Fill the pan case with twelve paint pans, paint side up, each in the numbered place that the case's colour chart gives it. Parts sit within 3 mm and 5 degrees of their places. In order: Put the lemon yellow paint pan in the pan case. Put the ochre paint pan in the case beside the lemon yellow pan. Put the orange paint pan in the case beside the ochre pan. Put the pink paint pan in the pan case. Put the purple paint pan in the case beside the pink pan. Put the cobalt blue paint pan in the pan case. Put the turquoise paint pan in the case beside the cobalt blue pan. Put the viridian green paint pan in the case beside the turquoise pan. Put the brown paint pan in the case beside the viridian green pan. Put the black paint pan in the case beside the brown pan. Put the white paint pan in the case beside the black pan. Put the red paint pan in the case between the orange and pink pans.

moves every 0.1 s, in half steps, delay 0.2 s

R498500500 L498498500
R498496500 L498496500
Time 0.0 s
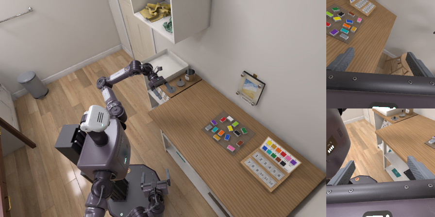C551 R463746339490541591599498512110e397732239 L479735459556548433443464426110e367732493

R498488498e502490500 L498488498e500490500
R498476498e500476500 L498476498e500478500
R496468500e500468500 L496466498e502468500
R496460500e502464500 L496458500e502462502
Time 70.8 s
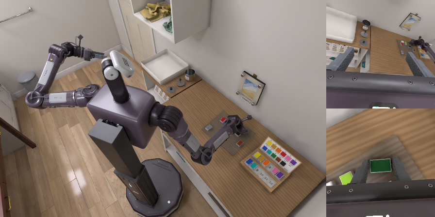C551 R611813435554583514524500403044e523749361 L384683506584548526546464419110e309681417

R500500500500500500495
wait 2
R499480497
R500462496
R501454481500508500500
R502456462500518500500e485506490
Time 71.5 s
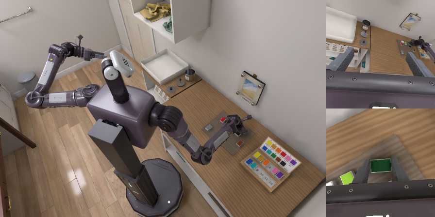C551 R611810435554583514524500403044e523749360 L384683506584548526546464419110e309681417

R504464435500532500500e479506481
R506474408500544500500e480502473
R506484391498548499500e481498467
R504492386498548499500
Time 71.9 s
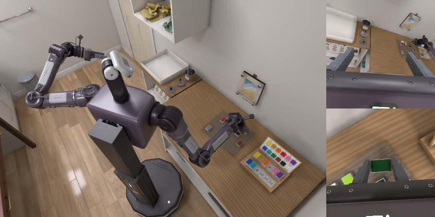C551 R612802424556583504507500400044e519750356 L384683506584548526546464419110e309681417

R504498384500548500500
R504500384500550500500
R504500386500550500500
R502500385498548499500
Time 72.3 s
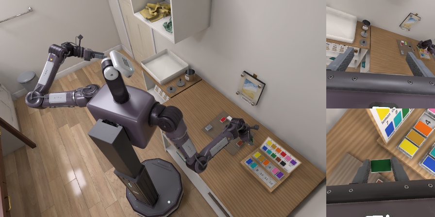C551 R613800399553583484470500405044e515749349 L384683506584548526546464419110e309681417

R500502389498548499500
R501504393500548500500
R501508410500546500500
R500512429500540500500
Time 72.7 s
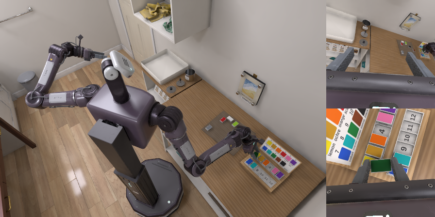C551 R613801375544583465437500422044e513748345 L384683506584548526546464419110e309681417

R499518452498528499500
R498522471498516499500
R499522487500508500500
R500522496
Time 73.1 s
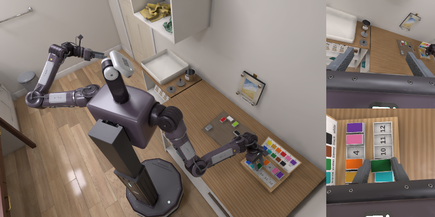C551 R613804361533583455419500441044e515747346 L384683506584548526546464419110e309681417

R498520499
R498516499500500500510
R498508499
R501504498
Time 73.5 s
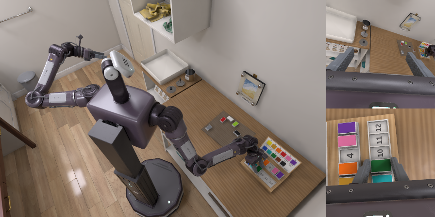C551 R613809360532583454418500443044e515748347 L384683506584548526546464419110e309681417

hold
R498500499
hold
hold
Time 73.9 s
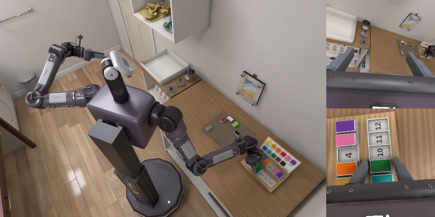C551 R613810360532583454418500443054e516748347 L384683506584548526546464419110e309681417

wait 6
R498484499
R497468501
R494462510500498500500
R489464528
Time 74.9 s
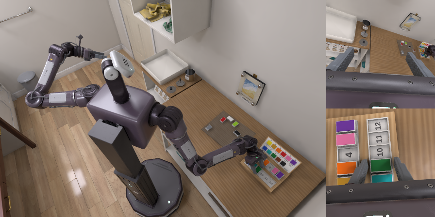C551 R613808360532583454418500443054e515748346 L384683506584548526546464419110e309681417

R482470557500496500500
R474478582502494501500
R469488595
R467494601500496500500
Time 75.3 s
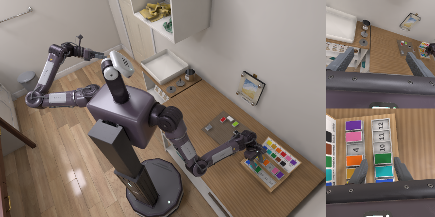C551 R610801370533583455420500440054e516748347 L384683506584548526546464419110e309681417

R467498601500494500500
R466502598502494501500
R470504589502494501500
R475506576501496503500
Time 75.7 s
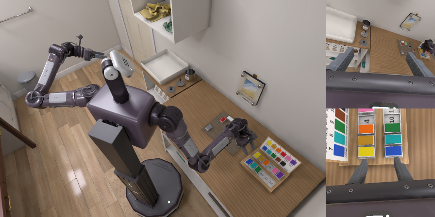C551 R603800392535583456422500437054e521748353 L384683506584548526546464419110e309681417

R481510555501496503500
R490510532
R495506513
hold
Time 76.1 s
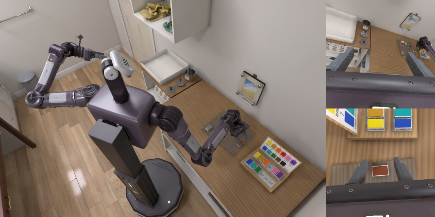C551 R598802407535583458424499435054e523748359 L384683506584548526546464419110e309681417

hold
hold
R499526497
R499550497
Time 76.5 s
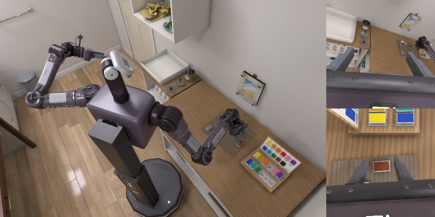C551 R598802408535584458424500435054e523748360 L384683506584548526546464419110e309681417

R499550497
R501534498501500498486
R500518500
R501506498
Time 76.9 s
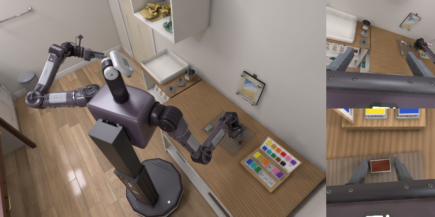C551 R598812408536583458424500435054e523749361 L384683506584548526546464419110e309681417

hold
R499500497
hold
R498500499499500502495
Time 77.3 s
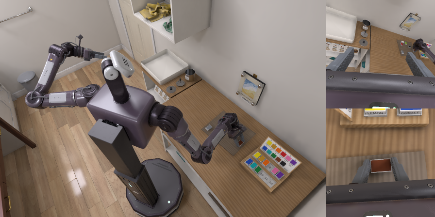C551 R598813408536583458424500435044e523749361 L384683506584548526546464419110e309681417

hold
R501500498
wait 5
R501502498
hold
hold
R501484498
R502464494
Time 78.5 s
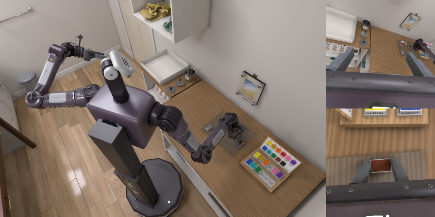C551 R598813408536583458424500435044e523749362 L384683506584548526546464419110e309681417

R507454483
R510454468501502498500
R518462443500504500500
R527472418500504500500
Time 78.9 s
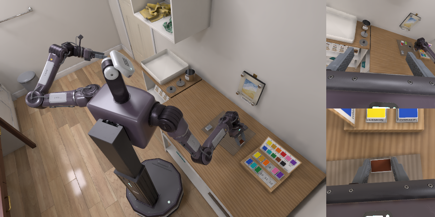C551 R599805406535584458424500435044e523748358 L384683506584548526546464419110e309681417

R534486406500504500500
R537494399500504500500
R537498399500504500500
R535500398500506500500
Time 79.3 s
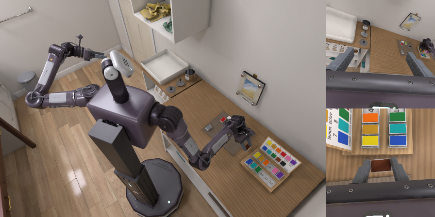C551 R605800388534584457422500437044e518748351 L384683506584548526546464419110e309681417

R534500402
R534502408499504497500e493500491
R529508421499504497500e497500497
R520514437500504500500
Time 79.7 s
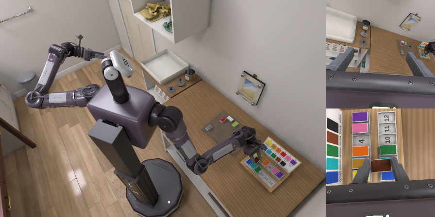C551 R613801366532584456420500440044e516748348 L384683506584548526546464419110e309681417

R515518456500504500500
R510522474
R502522488
R499522497
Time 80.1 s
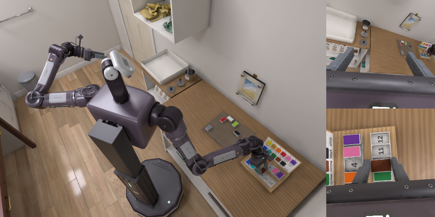C551 R618804354531584455418500443044e516748348 L384683506584548526546464419110e309681417

R498520499
R498514499500500500510
R498508499
R498504499
